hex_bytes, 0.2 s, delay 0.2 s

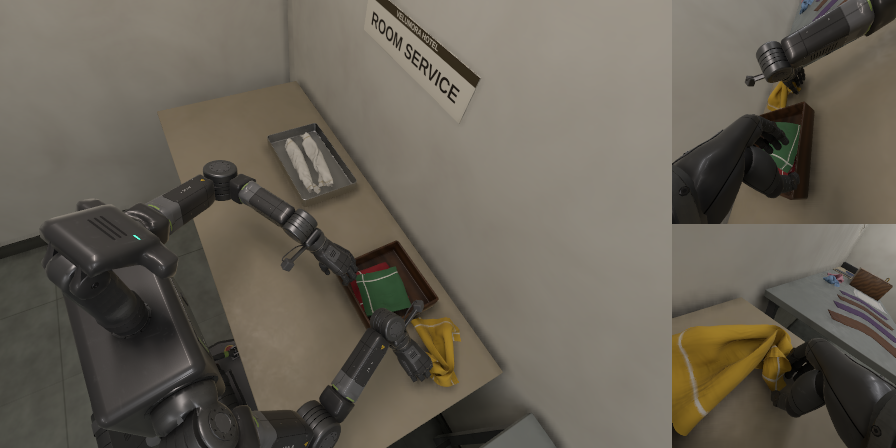R 329 1052 240, 23 96 12, 64 -6 -76, 27, tips 15 26 124, 21 68 125, 4 68 126, -12 68 122, -28 70 109. L 75 927 444, 13 99 6, -88 9 48, 45, tips 15 -17 124, 21 -77 126, 4 -77 126, -13 -77 122, -27 -79 109. Base. Camera 1875, 7 82 56, 100 -8 0

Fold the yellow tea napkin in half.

82D80D80B800800800BD97FE8138018007F28008007EE8018007F28008007F1800800800800800800800875800800800800800800800800800800800800800800800800800800
